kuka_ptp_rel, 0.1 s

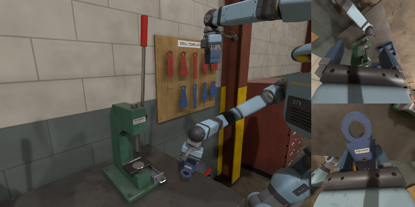R joints 63 -5 -65 59 -139 94 -18, 692 80 87, 19 -7 -98, 94 -29 20, 59. L joints 134 11 -109 71 -47 97 -124, 587 28 580, 0 0 -100, 0 100 0, 94. Torso joints 369. Camera 764 792 554, 11 -97 -21, -99 -10 -4

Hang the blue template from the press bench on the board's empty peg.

R: PTP_REL {A1 1.12, A2 0.30, A3 -2.55, A4 0.94, A5 -0.65, A6 -0.28, A7 4.68}
R: GRIP(49.5)
L: PTP_REL {A1 -0.06, A2 0.03, A3 -0.03, A4 0.09, A5 -0.03, A6 -0.10, A7 0.02}
SET_torso({t1 0.9})
